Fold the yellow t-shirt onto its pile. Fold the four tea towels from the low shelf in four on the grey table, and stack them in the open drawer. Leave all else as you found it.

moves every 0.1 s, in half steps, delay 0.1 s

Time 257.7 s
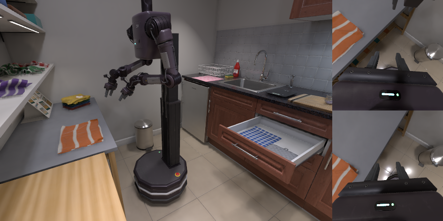C523 R369608593459591512542507590047e456537645 L406608567440577523541506591047e509555500

R511492513499510496500 L510492533500510498500
R505494505 L506496516
L503496505
L502498500
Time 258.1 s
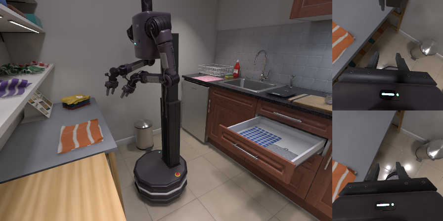C523 R371607596464592514549506587047e461538643 L408606575443578527549506587047e507555503

hold
hold
hold
R503498497
R503498495 L503500497
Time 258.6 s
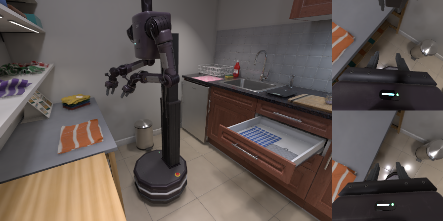C523 R371607596464592514549506587047e460538643 L408606575443578527549505587047e507555503

hold
hold
hold
B500499502
B501495509
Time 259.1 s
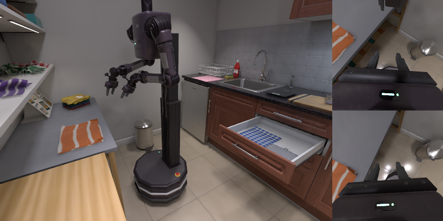C523 R371607595464592514549506587047e460538643 L408606575443578527549505587047e507555503

B503488519
B505482528
B506477537
B507472545
